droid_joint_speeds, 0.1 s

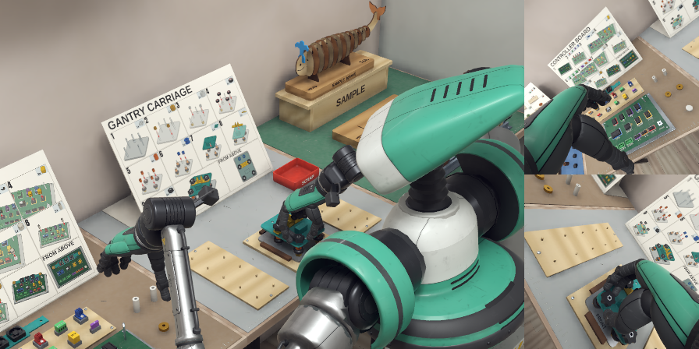R joints 119 59 -122 133 56 -49 58, 429 -113 907, 0 -1 -100, 88 48 -1, 26, tips 8 27 123, 26 68 125, 7 67 125, -10 40 57, -22 41 52. L joints -12 73 61 131 85 -98 25, 363 379 1117, 0 0 -100, -100 0 0, 96, tips 15 12 123, 21 -106 124, 4 -106 125, -13 -107 122, -28 -104 102. Torso joints 237. Base. Camera -592 1088 2065, 58 -61 -53, -73 -68 -1

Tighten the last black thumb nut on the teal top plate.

[0.10, 0.05, -0.13, -0.39, 1.63, 0.61, -2.68, 0.73, 0.000, 0.000, 0.000, 0.000, 0.000, 0.000, 0.000, 0.000, 0.000, 0.000, 0.000, 0.000, 0.000, 0.000, 0.000, 0.00, 0.01, 0.00, 0.02, 0.00, -0.01, 0.03, 0.00, 0.000, 0.000, 0.000, 0.000, 0.000, 0.000, 0.000, 0.000, 0.000, 0.000, 0.000, 0.000, 0.000, 0.000, 0.000, 0.002, 0.000, 0.000, 0.00]
